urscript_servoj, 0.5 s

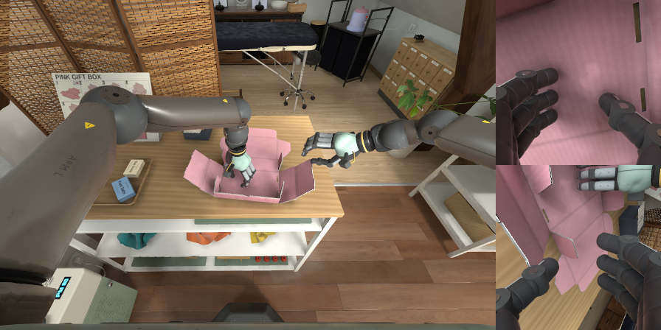R joints 89 68 -99 103 -35 23 66, 586 -215 1024, 30 72 -63, 24 58 78, 36, tips 0 -29 145, 23 26 146, 0 26 147, -23 26 147. L joints 94 4 -118 66 -66 15 37, 601 33 880, 0 0 -100, 45 89 0, 39, tips 0 29 145, 23 -27 147, 0 -27 147, -23 -28 146. Torso joints 767. Base. Head 0 49. Camera 128 -3 1492, 66 0 -75, 0 -100 0
servoj([1.5525, 1.1924, -1.7297, 1.8020, -0.6080, 0.3961, 1.1451]) # right
rq_move(181) # right
set_thumb([0.000, -0.029, 0.145]) # right
set_index([0.023, 0.026, 0.146]) # right
set_middle([0.000, 0.026, 0.147]) # right
set_ring([-0.023, 0.026, 0.147]) # right
servoj([1.6386, 0.0678, -2.0576, 1.1474, -1.1496, 0.2571, 0.6526]) # left
rq_move(176) # left
set_thumb([0.000, 0.029, 0.145]) # left
set_index([0.023, -0.027, 0.147]) # left
set_middle([0.000, -0.027, 0.147]) # left
set_ring([-0.023, -0.028, 0.146]) # left
set_torso([0.767])
set_base([0.000, 0.000, 0.0000])
set_head([-0.0005, 0.8485])

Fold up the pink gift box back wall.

servoj([1.7022, 0.8701, -1.8185, 1.6049, -0.8206, 0.2325, 1.2717]) # right
rq_move(213) # right
set_thumb([0.000, -0.021, 0.145]) # right
set_index([0.023, 0.018, 0.146]) # right
set_middle([0.000, 0.016, 0.147]) # right
set_ring([-0.023, 0.017, 0.147]) # right
servoj([1.6259, 0.0556, -2.0669, 1.1353, -1.1458, 0.2493, 0.6566]) # left
rq_move(159) # left
set_thumb([0.000, 0.032, 0.146]) # left
set_index([0.023, -0.029, 0.148]) # left
set_middle([0.000, -0.033, 0.148]) # left
set_ring([-0.023, -0.034, 0.148]) # left
set_torso([0.763])
set_base([0.000, 0.000, 0.0002])
set_head([0.0011, 0.8475])
